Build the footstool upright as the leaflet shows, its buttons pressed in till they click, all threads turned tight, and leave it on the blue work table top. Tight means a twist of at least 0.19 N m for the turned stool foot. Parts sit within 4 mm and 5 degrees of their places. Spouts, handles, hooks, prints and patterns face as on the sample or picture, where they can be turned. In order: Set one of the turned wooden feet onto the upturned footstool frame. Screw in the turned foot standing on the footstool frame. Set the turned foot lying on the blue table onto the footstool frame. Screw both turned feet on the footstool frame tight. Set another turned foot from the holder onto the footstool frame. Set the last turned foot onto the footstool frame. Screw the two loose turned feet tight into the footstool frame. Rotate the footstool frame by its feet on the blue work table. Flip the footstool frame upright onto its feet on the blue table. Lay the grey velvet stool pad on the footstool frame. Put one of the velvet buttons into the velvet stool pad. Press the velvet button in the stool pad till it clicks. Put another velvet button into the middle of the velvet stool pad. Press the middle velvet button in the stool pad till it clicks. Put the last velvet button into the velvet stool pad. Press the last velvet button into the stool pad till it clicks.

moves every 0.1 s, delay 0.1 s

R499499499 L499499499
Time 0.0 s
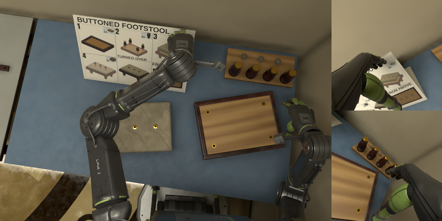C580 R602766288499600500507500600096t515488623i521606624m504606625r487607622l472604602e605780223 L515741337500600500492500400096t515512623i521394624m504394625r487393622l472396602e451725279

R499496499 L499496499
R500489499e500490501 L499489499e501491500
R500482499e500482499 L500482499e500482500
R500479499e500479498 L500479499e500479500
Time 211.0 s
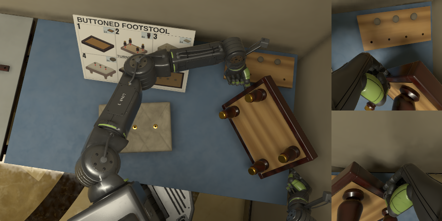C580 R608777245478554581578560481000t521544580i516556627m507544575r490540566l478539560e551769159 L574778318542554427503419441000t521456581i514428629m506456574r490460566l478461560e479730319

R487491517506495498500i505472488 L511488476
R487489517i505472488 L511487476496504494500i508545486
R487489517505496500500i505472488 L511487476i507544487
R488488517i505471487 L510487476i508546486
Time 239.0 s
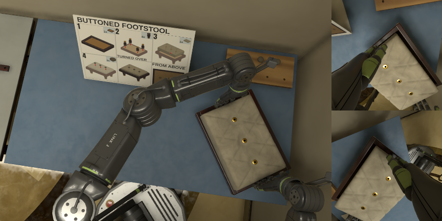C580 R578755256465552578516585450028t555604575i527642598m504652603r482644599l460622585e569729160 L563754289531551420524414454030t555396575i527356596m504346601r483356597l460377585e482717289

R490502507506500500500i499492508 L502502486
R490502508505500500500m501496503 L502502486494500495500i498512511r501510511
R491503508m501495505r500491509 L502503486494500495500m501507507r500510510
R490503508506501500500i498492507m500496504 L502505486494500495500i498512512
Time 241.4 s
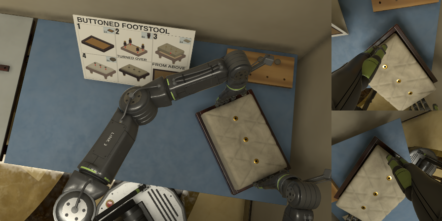C580 R577752257467554578520584450031t555604575i526645595m503655600r481646596l460622585e569728162 L563752290534548419519412456031t555396575i526355595m504345600r482354596l460377585e479718291

Rr502489512
Rm503496505r501489511 Li498511512m502506507
R494495506506500502500i499490510m502494506r501488512 L504495488495501498500i498512512m502507507
R496492507507500505500 L506490489496501500500m502507507
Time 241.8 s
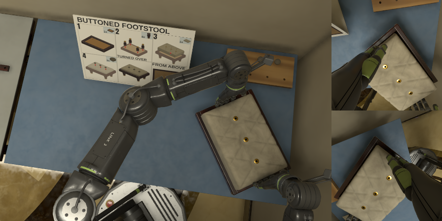C580 R577752257467554578520584450031t555604575i527645596m504655600r482646596l460622585e569727162 L562752290534548419519412456031t555396575i526355596m504345601r482354597l460377585e479718291

R497488508507500507500m502494506 L508484489497501503500i499512511
R497489508508501508500r501488512 L509485489497501504500i499512511m502507507
R496492508508501507500m502494506 L508489489497501503500m501507508
R495500508r501487512 L505498488i498512511
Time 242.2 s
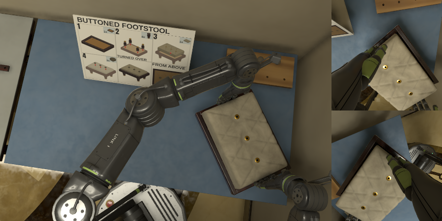C580 R578750257464550579513587452030t555604575i527644596m505654601r483646596l460622585e569727162 L564748291530552420525415454030t555396575i527357596m505347601r482355597l460377585e484714289

R494504508 L504505487i498512512m501507508
R496503507m501494507 L506506486r501507507
R500499506506500502500i498491509m501495506 L509502485
R502496505m501494507r500487512 L511499484
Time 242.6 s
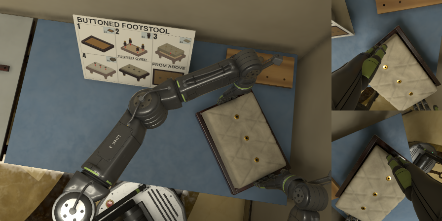C580 R579753257464549579512587452030t555604575i527643597m505653602r483645597l460622585e569728162 L565751291529554421527416453030t555396575i527356597m505346602r482355597l460377585e486713287

R502496504i497491509 L512499484r501508507
R499497505 L509500485494501496500
R496497507505500500500m501495506r500487512 L507501486
R494498507505500499500r501488512 L504502485494501495500
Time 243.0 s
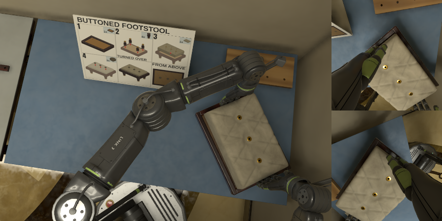C580 R582754257463549579512587452029t555604575i526643598m504653603r482644598l460622585e569728161 L567752290529554421526416453030t555396575i527356596m504346602r482355597l460377585e488713286

R492498507505500499500m502496505 L502503485493501494500r501507507
R491499506505501499500m502496504 L502503485493501494500
R491499507505501499500i499492507m502497503r501489511 L503503486493501494500
R492500507505500499500i499493507m502495504r501489511 L503502486493501494500e494506501
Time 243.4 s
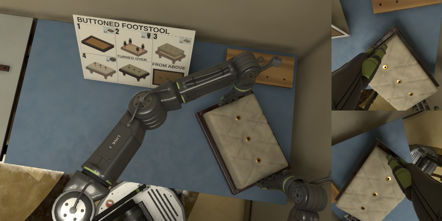C580 R581755257466551579516586451028t555604575i526642598m504652604r482644599l460622585e569729161 L566754290531552420524415453030t555396575i526356596m504346601r482355597l460377585e486715287

R492500508i499494506m502497503r501490510 L502503486493501494500m502508508e494508501
R492501508506500500500i499494506r502489510 L502503485494501494500r502507508e496510501
R492501508506500500500i499495505m502497502 L503503485
R492502508506500500500m502497501 L503502486493501495500i500513513
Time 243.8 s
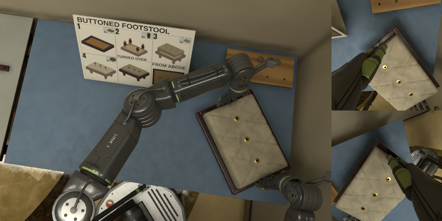C580 R580757257467553578519585451028t555604575i526641599m504652604r482643600l460622585e569730161 L565757290533551421521414453030t555396575i526356596m504346601r482355597l460377585e482718289

R491502508506500500500i499496504m502498501r502490509 L503503487493502495500m502509508r502508509
R491502509505500500500r502491509 L503504487493502495500i500514513
R493501508m501497501r502490509 L504503487i500513512r502508509
R493499507506500501500i499495505m501496502 L505502486m501510509
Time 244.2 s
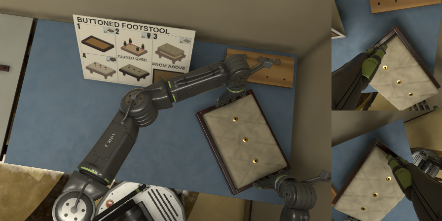C580 R578759257469554578521584450029t555604575i526643597m505653602r482645597l460622585e568731161 L564759291534550420519413454029t555396575i526357598m504348602r482356598l460377585e480720290

Rm501497502 Lr502507507
Ri499495506m500500499
R495498507i499494506m500501499 Lr502505505
Ri499494506m500497504r501489511 Li501510509r502506506
Ri499494507m499496506 Lm501508508
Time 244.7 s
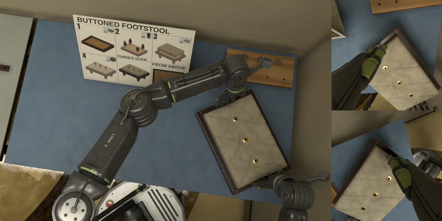C580 R578759257469554579522584451030t555604575i527644596m505653600r483646596l460622585e568731160 L564759291534550421519414453028t555396575i526358599m504349603r482356599l460377585e480720290

R496498505i499494507 L504500486
R499498499m499498503r501488512 L502500493r502506505
R502498491m499497504 L499500501m501508508
R504498486m499497504 L496500506m501506507r502504504
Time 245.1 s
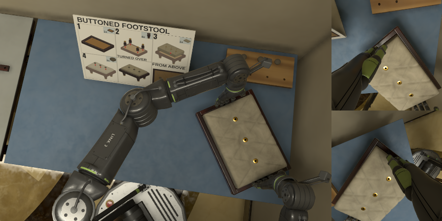C580 R578759257469553579522585451028t555604575i527642598m505652603r482644598l460622585e569731160 L563759292534550420518413454027t555396575i526360600m505350605r482358600l460377585e480720290

R505498484i499497503m500501500e505503483 L495499509m501504504r502503503
R503498489i500503497m500503497r501493506 L496499505i502505504m501502503r500496497
R501499494i501505495r500504496 L498498501i502501501m500494494r498494494
Ri501505494r499508493 Li500496497m499492492r498494494
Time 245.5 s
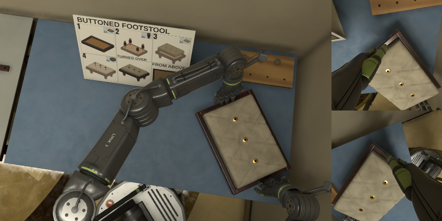C580 R581759252468550581520587454026t555604575i526638603m504652604r483634608l460622585e570733153 L562759295534545418516411458020t555396575i527367607m505355611r484361604l460377585e480719290

Rr499509492 L499498498499500499500i500495496m499494493
Rr499507493 Li500491492
R500497498 L498498499i500492492m499496495
R500486498 L498494500m499497496
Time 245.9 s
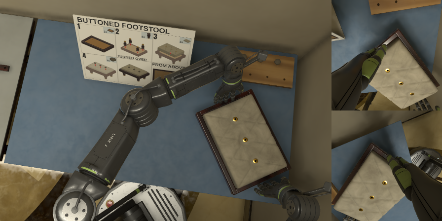C580 R581759251468549581520587455029t555604575i527643597m504653602r483642601l460622585e570733153 L562759295534544417515410459026t555396575i527362603m505350605r482355598l460377585e480720290

R501474497500499500500 L498487500m499497497
R503469493498497497500 L499480500m500499499
R505473488495494493500 L498475499m500500501
R508487485494491490500 L496471497500499499500
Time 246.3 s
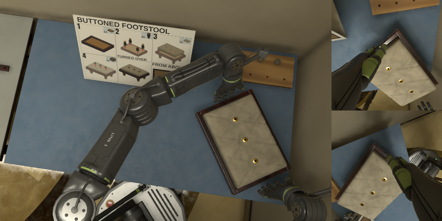C580 R581751250467551580522586454029t555604575i527643597m504653602r482645598l460622585e572729154 L562754296534544417515410459030t555396575i527356597m504346601r482355598l460377585e479718290

R509502484493489489500 L493469496501497499500
R509510483492489488500 L490468494501496500500
R509511483492489487500 L488469490500495500500e483491509
R509512484492489487500 L486471487500493499500e480495510
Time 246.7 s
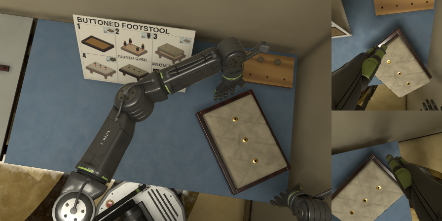C580 R585750244466564569542576451029t555604575i527643597m504653602r482645598l460622585e574724152 L559742295538545419516410459030t555396575i527356597m504346602r482355598l460377585e475714293

R509513484492489487500 L484473486501493499500
R508513484492489488500 L483473486501493499500
R508512484492488488500 L484473486501492499500
R509512484492489487500 L484474486500492500500
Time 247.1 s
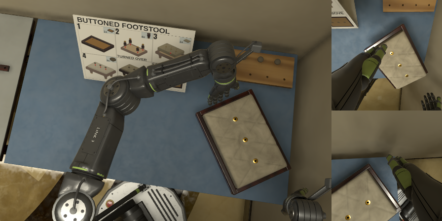C580 R589756237469578555564560452029t555604575i527643597m504653602r482645598l460622585e575723149 L553730290547545424520411459030t555396575i527356597m504346602r482355598l460377585e466713297

R508513485492489487500 L485475486500493500500
R508513485492489488500e503495492 L486477487501494499500
R507512485493490489500e503495492 L488480490501495499500
R506509487494492491500e501499494 L491484492500496499500
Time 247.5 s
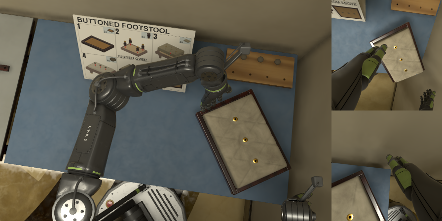C580 R593763230477588541581540458029t555604575i527643597m504653602r482645598l460622585e576722145 L547720285555545430524411461030t555396575i527356597m504346602r482355598l460377585e459711299

R503507491495494493500 L494489494500498500500
R501503495 L497495496
R500501498500499499500 L498498498500500500500
L499499498
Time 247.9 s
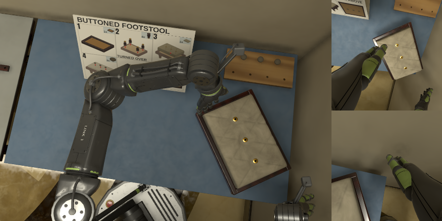C580 R595766226483593532588529463029t555604575i527643597m504653602r482645598l460622585e577722143 L545716283558545433525411462030t555396575i527356597m504346602r482355598l460377585e457709300

R499499499500500500500
hold
hold
Rt503498501i499499502m500499501
Rt519481511i496491510m499481514r500492508l500499502
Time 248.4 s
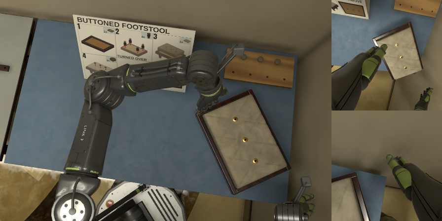C580 R595766227483593532589529463029t555604575i527643597m504653602r482645598l460622585e577722143 L545716283558545433525411462030t555396575i527356597m504346602r482355598l460377585e456709300

Rt522452530i492480519m499429521r502454523l502483513
Rt501424544i491472521m501398490r506410506l511440515
Rt457409541i493473517m503415461r507409466l518420486
Rt445427523i496480510m502459456r505442450l514438461
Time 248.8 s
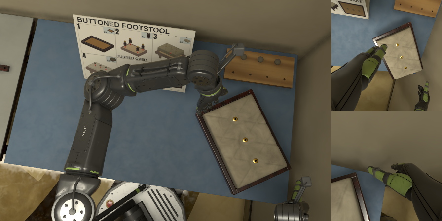C580 R595766227483593532589529463029t573548611i518619618m504564613r486575617l467583604e577722143 L545716283558545433525411462030t555396575i527356597m504346602r482355598l460377585e456709300

Rt457456505m501491477l512474463
Rt481480497m500498493l505497484
Rt489493498m500500495r501500494l502500494
Rt493497499r500501495l501501496 B502500503
